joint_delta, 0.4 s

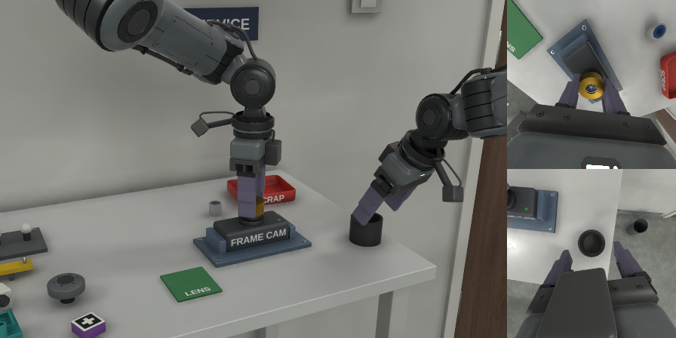R joints -38 -3 -3 104 -5 -37 -13, 272 -178 869, 48 14 -87, 28 -96 0, 81. L joints 30 10 -65 68 -64 -55 -13, 365 18 874, 0 0 -100, 73 -68 0, 42. Torso joints 670. Base. Camera -474 452 1270, 84 -44 -33, -46 -89 2

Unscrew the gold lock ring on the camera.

L397472661517557377837490
